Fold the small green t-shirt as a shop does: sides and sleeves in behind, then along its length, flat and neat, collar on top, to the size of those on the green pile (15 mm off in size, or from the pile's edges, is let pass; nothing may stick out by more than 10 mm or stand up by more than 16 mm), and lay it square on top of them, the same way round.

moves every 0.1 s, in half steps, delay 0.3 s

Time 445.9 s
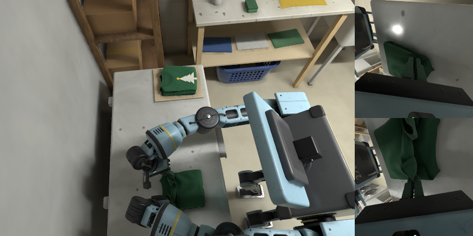C561 R486759324553584493416552485004e522716369 L489759291552584517415552499005e534716259

R500508500 L502508500
R500508500 L500508498500500502500
R500506500500500502510 L500506500500500504510
R502504500499500506505 L500502500500500504504
R500500500499500506504 L500500500500500504500
R496498500499500508500 L496498500499498508505
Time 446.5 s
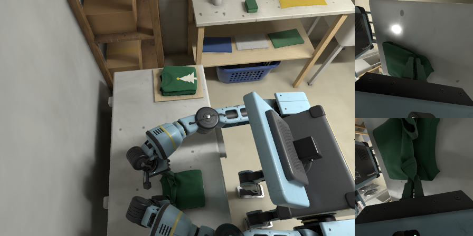C561 R486760324553584493416552485004e522717369 L489760291551584517415552499005e534717258

R492498499499500512500 L492498499499500514500
R488498499498500518500 L488498499498500518500
R484498498498500522500 L484498498498500522500e507474469
R482500498497500526500 L482500498499500526500
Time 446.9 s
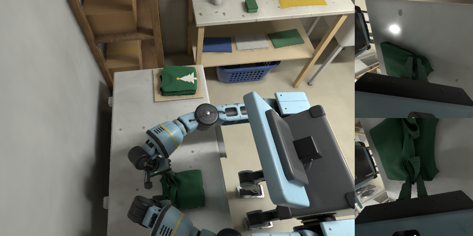C561 R486760324549587493414548484014e522715373 L488760291547587517412548498009e534715254

R480500500497500530500 L480500498499500530500
R478502498497500528500 L478502498497500528500
R478502498497500526500 L478502498497500528500
R478502498497500526500e503482524 L478502498499500526500
